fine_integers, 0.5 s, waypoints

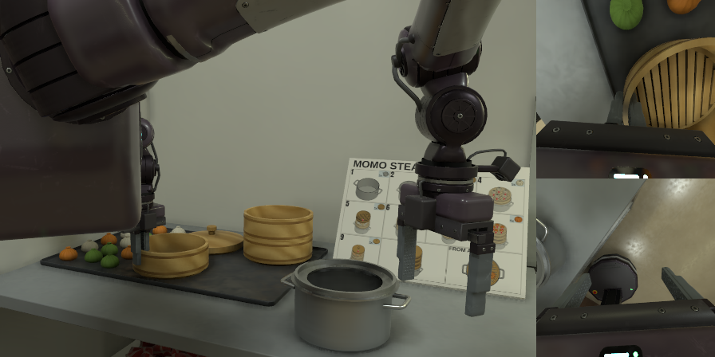R 473 -176 182, 0 0 -100, 0 -100 0, 110. L 201 478 49, 0 0 -100, 90 44 0, 7. Base. Camera 61 -628 400, 37 92 -15, 93 -38 1
47272,-17598,18250,31411,1,-31,11000,20122,47758,4897,-16626,-26652,6,732,0,0,0

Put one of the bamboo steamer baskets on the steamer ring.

47257,-17619,18257,31422,-1,-15,11000,21100,45846,6991,-16631,-26655,0,26,-22,15,2
